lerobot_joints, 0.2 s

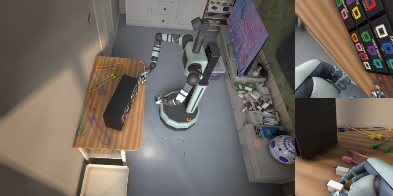R joints 79 32 47 99 -19 29 -29, 506 -16 11, 8 75 -66, 99 -10 0, 3, tips 13 28 103, 13 50 104, 6 37 55, -8 34 50. L joints 155 38 -41 120 -43 -22 51, 416 305 219, 27 -95 -19, -43 -29 86, 24, tips 12 -21 104, 18 -58 106, 3 -57 105, -10 -58 102. Torso joints 714. Base. Camera 634 1270 1658, -8 -54 -83, -100 7 5
{"right_j1.pos": 78.8, "right_j2.pos": 32.0, "right_j3.pos": 47.4, "right_j4.pos": 99.2, "right_j5.pos": -19.5, "right_j6.pos": 29.4, "right_j7.pos": -29.4, "right_grip.pos": 4, "right_thumb_x.pos": 13.1, "right_thumb_y.pos": 27.8, "right_thumb_z.pos": 103.2, "right_index_x.pos": 13.4, "right_index_y.pos": 50.1, "right_index_z.pos": 103.8, "right_middle_x.pos": 5.5, "right_middle_y.pos": 36.7, "right_middle_z.pos": 55.4, "right_ring_x.pos": -8.3, "right_ring_y.pos": 34.2, "right_ring_z.pos": 49.9, "left_j1.pos": 154.5, "left_j2.pos": 37.6, "left_j3.pos": -41.1, "left_j4.pos": 120.3, "left_j5.pos": -43.1, "left_j6.pos": -22.2, "left_j7.pos": 51.4, "left_grip.pos": 29, "left_thumb_x.pos": 12.4, "left_thumb_y.pos": -21.4, "left_thumb_z.pos": 104.1, "left_index_x.pos": 17.6, "left_index_y.pos": -57.9, "left_index_z.pos": 105.6, "left_middle_x.pos": 3.5, "left_middle_y.pos": -57.3, "left_middle_z.pos": 105.0, "left_ring_x.pos": -10.4, "left_ring_y.pos": -57.8, "left_ring_z.pos": 102.2, "t1.pos": 713.9, "forward.pos": 0.0, "left.pos": 0.0, "turn_left.pos": 0.0}

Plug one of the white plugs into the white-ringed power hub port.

{"right_j1.pos": 78.8, "right_j2.pos": 32.0, "right_j3.pos": 47.4, "right_j4.pos": 99.2, "right_j5.pos": -19.5, "right_j6.pos": 29.4, "right_j7.pos": -29.4, "right_grip.pos": 0, "right_thumb_x.pos": 12.9, "right_thumb_y.pos": 29.1, "right_thumb_z.pos": 102.7, "right_index_x.pos": 13.4, "right_index_y.pos": 47.1, "right_index_z.pos": 103.8, "right_middle_x.pos": 5.5, "right_middle_y.pos": 37.7, "right_middle_z.pos": 53.8, "right_ring_x.pos": -8.3, "right_ring_y.pos": 35.0, "right_ring_z.pos": 49.0, "left_j1.pos": 154.5, "left_j2.pos": 37.7, "left_j3.pos": -41.1, "left_j4.pos": 120.2, "left_j5.pos": -43.1, "left_j6.pos": -22.2, "left_j7.pos": 51.4, "left_grip.pos": 29, "left_thumb_x.pos": 12.6, "left_thumb_y.pos": -21.1, "left_thumb_z.pos": 104.1, "left_index_x.pos": 17.6, "left_index_y.pos": -57.8, "left_index_z.pos": 105.6, "left_middle_x.pos": 3.5, "left_middle_y.pos": -57.5, "left_middle_z.pos": 105.1, "left_ring_x.pos": -10.4, "left_ring_y.pos": -57.8, "left_ring_z.pos": 102.2, "t1.pos": 713.9, "forward.pos": 0.0, "left.pos": 0.0, "turn_left.pos": 0.0}
